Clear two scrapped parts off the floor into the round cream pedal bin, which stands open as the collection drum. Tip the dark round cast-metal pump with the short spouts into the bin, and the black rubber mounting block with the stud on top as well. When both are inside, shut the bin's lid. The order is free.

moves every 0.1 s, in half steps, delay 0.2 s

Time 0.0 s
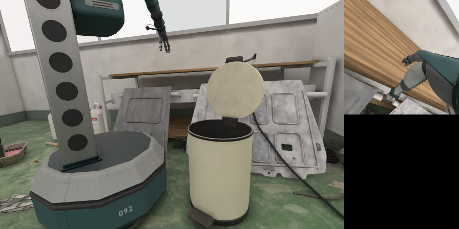C513 R488452580500600500540500592096t515488623i521606624m504606625e454340493

hold
R502500489
R507500471499500499500
R512500454497500497500
R516502438494500497500
R516504420493500496500
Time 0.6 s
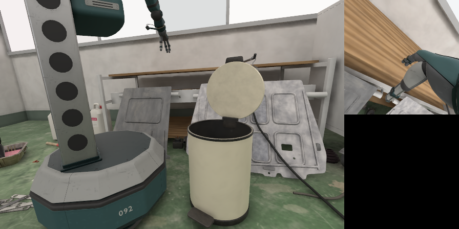C513 R489452577501600499540500592096t515488623i521606624m504606625e454339491

R517504407493500496500
R515504397490500496500
R512504395490502496500
R508504393490502496500
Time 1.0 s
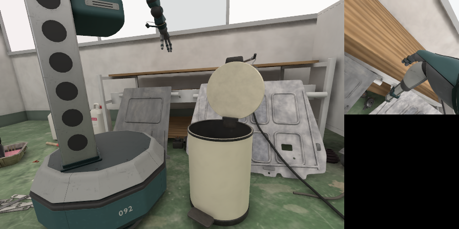C513 R492453559504600495541503591096t515488623i521606624m504606625e455334484

R505504394490500496500
R501504395489500498500
R497504394489500498500
R491504394489500498500
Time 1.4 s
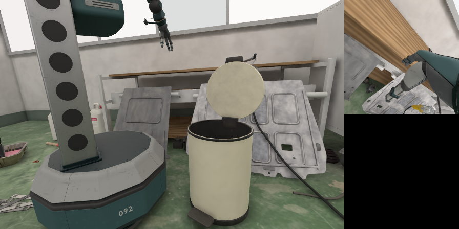C513 R493454540506599489541508591096t515488623i521606624m504606625e454327475

R487504396489500498500
R486506403490500499500
R485504416491500498500
R486504433493498499500
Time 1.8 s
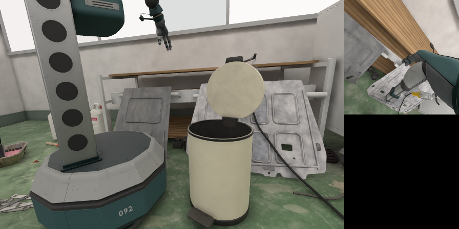C513 R491455515508598481541514590096t515488623i521606624m504606625e452322465

R489502447493500499500
R493502466494500500500
R498500485
hold
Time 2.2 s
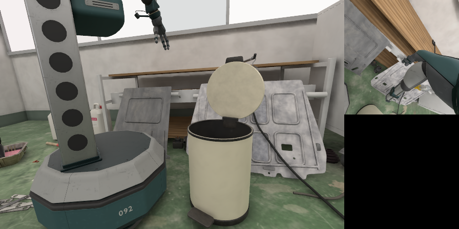C513 R487456502509597477541518589096t515488623i521606624m504606625e449319459

R501500499
hold
R500502500
R500510500e500510500
R500520500e500522500
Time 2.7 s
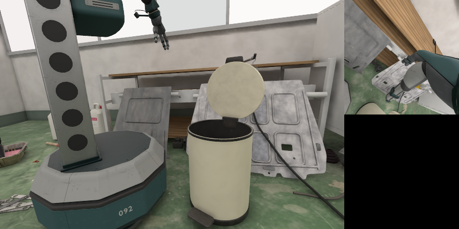C513 R487456501509597476541518589096t515488623i521606624m504606625e449319458

R500530500e499532499
R500538500e500540500
R500548500e504546504
R500554500e507548510
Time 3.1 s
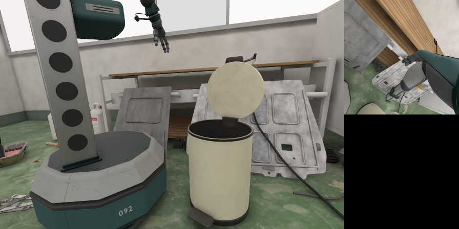C513 R487461501509597476541518589096t515488623i521606624m504606625e449323458

R500550500e506546508
R500542500e500542500
R500538500e497542497
R500542500e499542499
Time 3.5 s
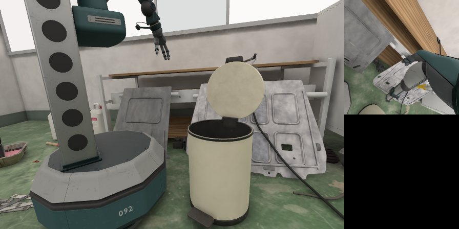C513 R487470501509597476541519589096t515488623i521606624m504606625e451333460

R500544500e501544501
R500542500e500542500
R500542500e500542500
R500540500e499542499
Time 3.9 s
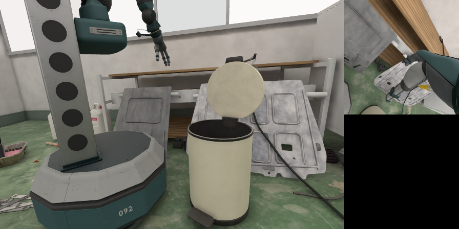C513 R487480501509597476541519589096t515488623i521606624m504606625e450342460

R500542500e500542500
R500540500e499542499
R500542500e500542500
R500542500e500542500
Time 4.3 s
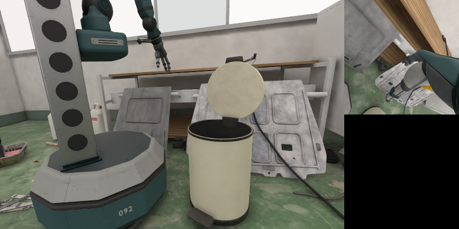C513 R487488501509597476541518589096t515488623i521606624m504606625e450351459

R500542500e500542500
R500540500e499542499
R500542500e500542500
R500542500e500542500
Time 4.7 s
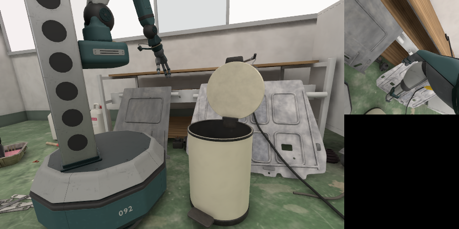C513 R487498501509597476541519589096t515488623i521606624m504606625e450360460

R499542501e500542500
R499540501e499542499
R500538500e497542497
R500532500e493538490
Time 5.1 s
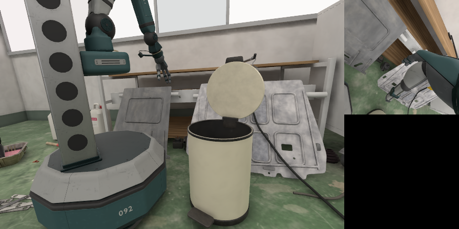C513 R487506501509597476541518589096t515488623i521606624m504606625e450368459

R500524500e493530490
R500514500e494516495
hold
hold
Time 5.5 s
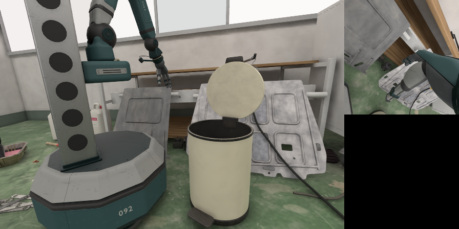C513 R487513501509597476541518589096t515488623i521606624m504606625e449376458

R500500500
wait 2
R500504500
R500510500e501510501
R500520500e500520500
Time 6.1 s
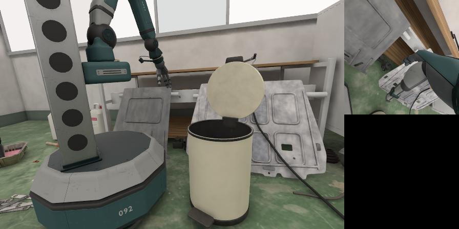C513 R487513501509597476541518589096t515488623i521606624m504606625e449377458

R500530500e499530499
R500538500e500538500
R500548500e504544504
R500556500e509550511
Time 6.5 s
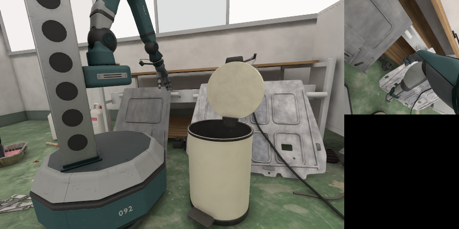C513 R487517501509597476541518589096t515488623i521606624m504606625e449380458

R500552500e506548505
R500546500e501546501
R500544500e500544500
R500544500e500544500
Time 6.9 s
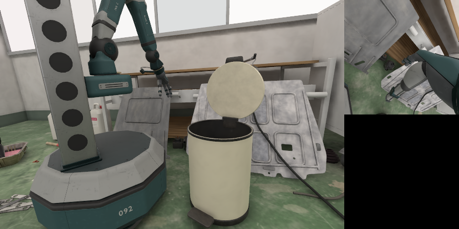C513 R487529501509597476541518589096t515488623i521606624m504606625e450390460

R500544500e500544500
R500542500e499542499
R500542500e500542500
R500540500e499542499
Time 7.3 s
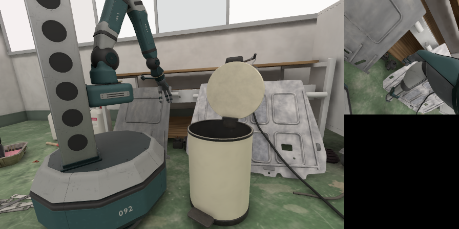C513 R487538501509597476541518589096t515488623i521606624m504606625e450400460

R500542500e500542500
R500540500e499542499
R500542500e500542500
R500542500e500542500
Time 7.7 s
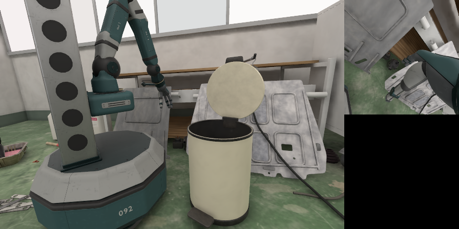C513 R487547501509597476541518589096t515488623i521606624m504606625e450409459

R500544500e500542500
R500544500e500544500
R500544500e500544500
R500540500e499542499
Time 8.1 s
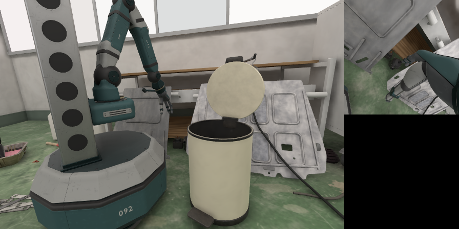C513 R487555501509597476541518589096t515488623i521606624m504606625e450418460

R500542500e500542500
R500542500e500542500
R500538500e496540496
R499528501e490536488
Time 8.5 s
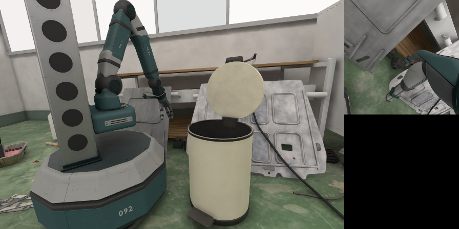C513 R487564501509597476541518589096t515488623i521606624m504606625e450427459

R497518500e491524492
R500508500e497510497
hold
R500502500
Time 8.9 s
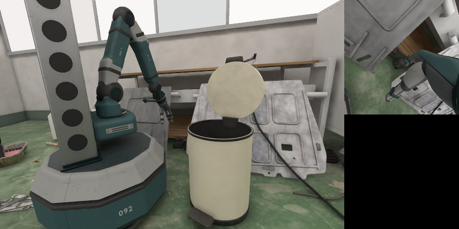C513 R487570501509597476541518589096t515488623i521606624m504606625e449434458

hold
hold
R512502514497498500500
R524504527496494502500
R534508542494492500500
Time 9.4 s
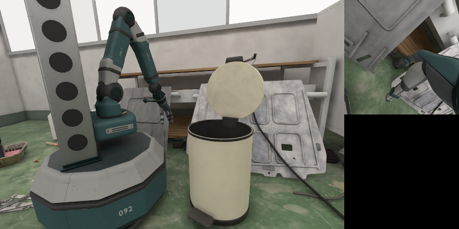C513 R487570501509597476541519589096t515488623i521606624m504606625e449434458

R542510552493488499500
R551514563496486496500
R558518570498482490500
R560524574502478486500
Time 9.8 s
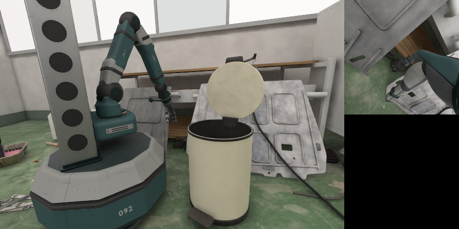C513 R496572510511595472534523591096t515488623i521606624m504606625e454437464

R556530573505476480500
R548542569510476477500
R539552561513478474500
R528562550512480475500
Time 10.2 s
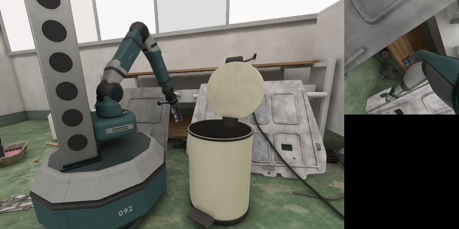C513 R508577526525594476522518596096t515488623i521606624m504606625e462445474

R516570539510482477500
R511574526508486483500
R509570517507492487500
R506558508504496493500
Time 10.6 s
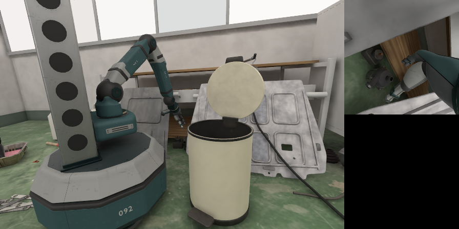C513 R515591536543590487511509599096t515488623i521606624m504606625e469457485

R503544503
R503524500501500499500
hold
R500500500
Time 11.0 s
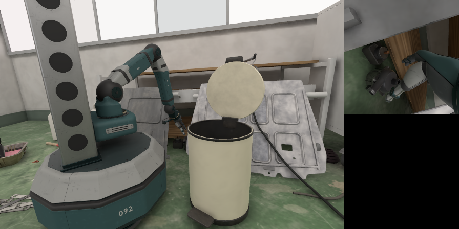C513 R516601537547588490508507599096t515488623i521606624m504606625e475468492

hold
R500502500
R507514498500502500500
R515528498
R522542496500504500500
R527550495500506500500
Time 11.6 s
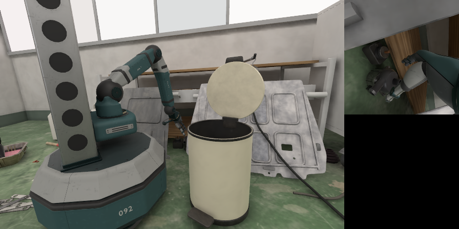C513 R517603537547588490509506599096t515488623i521606624m504606625e476470492

R524548495
R521540495500504500500
R518532495
R515526498500502500500
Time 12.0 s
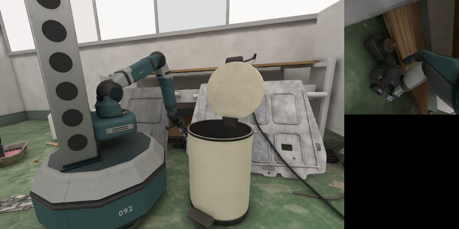C513 R522613536547588489512506599096t515488623i521606624m504606625e480479494

R510516498
hold
hold
hold
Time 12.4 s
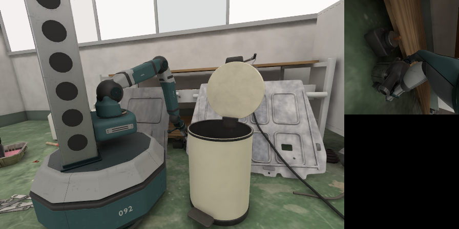C513 R525618536546588488514507599096t515488623i521606624m504606625e483484495

Rt500505501i500495501m500495500
hold
Rt500505501i500493501m500495500
Rt500506500i500495500m500495500
Rt500506500i500495500m500495500
Rt500505500i500496500m500495500
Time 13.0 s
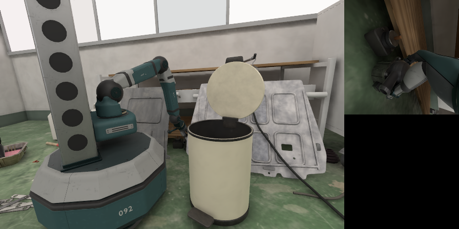C513 R525618535547588487514507599094t515493624i521601625m504602625e483484495

Rt500505500i500498500m500495500
Rt500501500i500501500m500495500
Rm500495500
Rt500503500i500498500m500499500
